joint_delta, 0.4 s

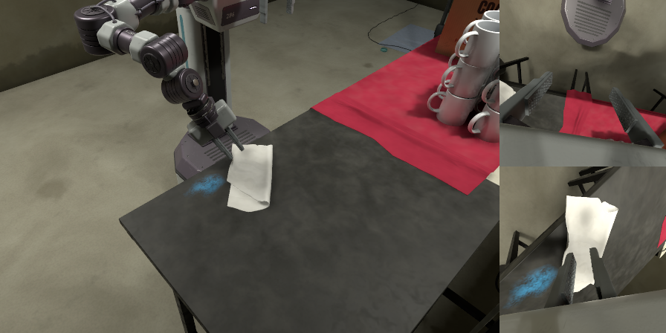R joints 90 71 -89 90 -61 13 134, 559 -397 779, 38 37 -85, 26 84 48, 25. L joints 135 8 -86 123 -70 42 -146, 309 -15 970, 0 0 -100, 0 100 0, 104. Torso joints 539. Camera 1112 -846 1407, -54 48 -69, 67 75 0

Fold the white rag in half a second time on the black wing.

R570404424381416544307502 L499500500501500499501500 T501
